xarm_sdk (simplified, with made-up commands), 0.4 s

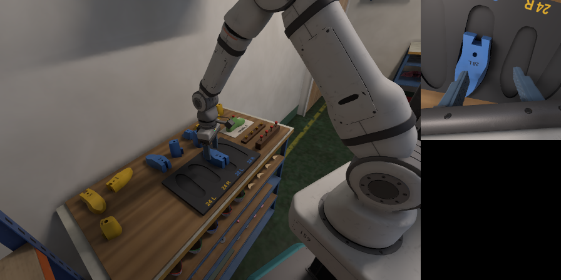R 209 -462 105, -2 2 -100, 78 63 0, 65. Base. Camera 462 78 589, -34 -74 -58, -88 47 -8
arm.set_servo_cartesian([209.0, -461.7, 105.2, -179.8, -1.5, 128.7])
arm.set_gripper_position(500)
base.move(0.0, 0.0, 0.0)

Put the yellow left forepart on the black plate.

arm.set_servo_cartesian([299.2, -479.9, 120.3, -180.1, -5.9, 162.7])
base.move(-0.1, 0.0, 0.0)
